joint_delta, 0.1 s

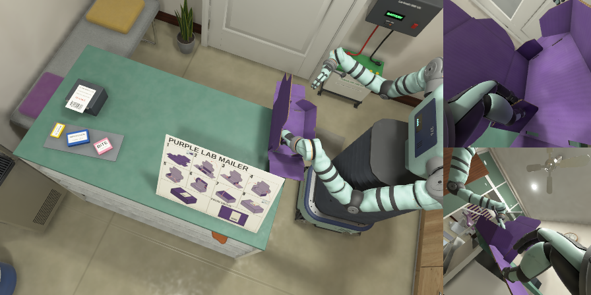R joints 10 17 21 94 132 -95 -49, 444 -243 909, 38 71 -59, 26 53 81, 39, tips 13 14 104, 18 65 105, 3 67 105. L joints 39 12 -12 95 58 -94 9, 561 83 921, 18 -1 -98, -69 71 -13, 0, tips 13 -36 103, 18 -44 105, 4 -45 104. Torso joints 266. Base. Camera 771 665 2101, 2 -38 -92, -97 -23 8

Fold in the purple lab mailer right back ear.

R483448555441542477422501t500499500i500500500m500499500 L497499497489497509492500t505470482i497523487m500511494 T498 B500500500
